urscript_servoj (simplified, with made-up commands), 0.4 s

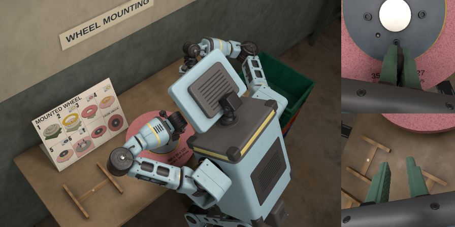R joints 122 52 -79 106 -53 93 -56, 423 -183 204, -36 41 -84, 88 46 -16, 24. L joints 135 35 -90 140 -89 83 -100, 346 90 162, 22 -11 -97, -45 -89 0, 6. Torso joints 369. Base. Camera -183 931 1733, 31 -49 -81, -79 -61 6
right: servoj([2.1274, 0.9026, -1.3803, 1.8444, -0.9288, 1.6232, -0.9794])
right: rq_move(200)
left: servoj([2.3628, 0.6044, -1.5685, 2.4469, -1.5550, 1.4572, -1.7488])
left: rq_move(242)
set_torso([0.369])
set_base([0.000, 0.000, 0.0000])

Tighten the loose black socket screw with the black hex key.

left: servoj([2.3675, 0.6063, -1.5597, 2.4443, -1.5446, 1.4586, -1.7526])
left: rq_move(255)
set_base([0.000, 0.000, -0.0001])
